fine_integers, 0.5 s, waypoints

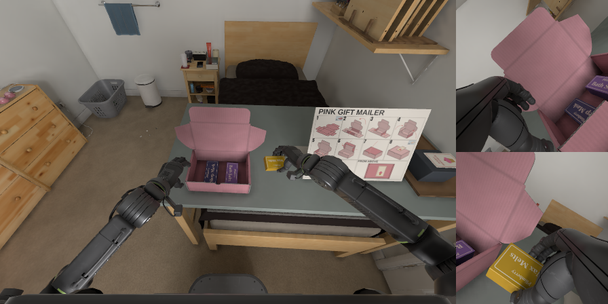R 501 -178 943, 24 30 -92, 95 11 29, 45, tips 13 7 105, 18 65 105, 4 65 105, -10 64 103, -23 62 91. L 443 151 946, 45 -12 -88, -85 23 -47, 55, tips 13 -6 105, 18 -73 105, 4 -73 105, -10 -74 102, -23 -75 92. Base. Head 0 50. Camera 130 3 1441, 64 0 -77, 0 -100 0
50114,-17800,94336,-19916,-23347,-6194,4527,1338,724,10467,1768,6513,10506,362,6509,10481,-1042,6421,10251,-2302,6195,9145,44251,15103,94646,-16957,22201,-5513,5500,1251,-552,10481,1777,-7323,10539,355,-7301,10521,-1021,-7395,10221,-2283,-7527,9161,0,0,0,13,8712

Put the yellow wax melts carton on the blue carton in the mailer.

50073,-17847,94371,-19904,-23331,-6222,3029,1344,2023,10363,1755,5893,10429,369,6270,10436,-1080,6117,10161,-2299,6181,9145,44206,15054,94671,-16945,22197,-5489,5486,1246,-550,10480,1773,-7306,10539,352,-7350,10519,-1024,-7414,10221,-2294,-7569,9151,1429,5402,-287,6,8713
